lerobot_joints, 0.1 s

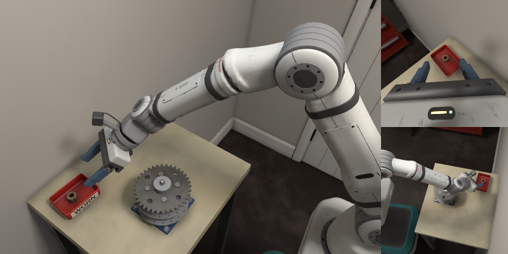R joints -9 33 101 -99 -28 -107, 710 205 119, 50 55 -67, 73 -68 -1, 70. Torso joints 415. Camera 265 510 792, 32 -61 -72, -86 -50 4
{"j1.pos": -8.7, "j2.pos": 33.4, "j3.pos": 100.6, "j4.pos": -99.4, "j5.pos": -28.3, "j6.pos": -107.1, "grip.pos": 64, "t1.pos": 415.4}

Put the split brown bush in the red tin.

{"done": true}
